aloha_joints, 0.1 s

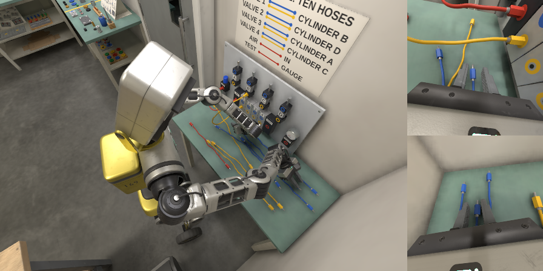R joints 72 6 -116 41 47 -79 -58, 611 -250 43, 34 -71 -62, -90 -43 0, 27. L joints 78 -2 -131 48 81 -96 -29, 494 199 42, -6 78 -62, 100 7 0, 31. Torso joints 466. Base. Camera 110 -379 986, 16 51 -84, 93 -37 -5
[1.356, -0.041, -2.289, 0.834, 1.410, -1.680, -0.512, 0.28, 1.260, 0.102, -2.027, 0.717, 0.829, -1.376, -1.021, 0.24, 0.466, 0.000, 0.000, 0.000]

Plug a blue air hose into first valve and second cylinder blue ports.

[1.286, -0.045, -2.228, 0.774, 1.320, -1.685, -0.532, 0.28, 1.215, 0.063, -2.031, 0.628, 0.822, -1.336, -1.031, 0.24, 0.466, 0.000, 0.000, 0.000]
